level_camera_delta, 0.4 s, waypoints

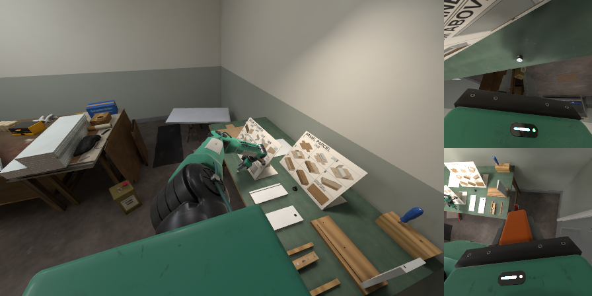R 354 49 -319, 40 83 38, 55 11 -83, 42. L 122 746 752, -54 82 18, -32 0 -95, 26. Base. Head 72 37. Camera 807, 0 61 79, 100 0 0

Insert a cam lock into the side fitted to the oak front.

R500499500500500500490 L490548503500504500500 B500500500 E499500
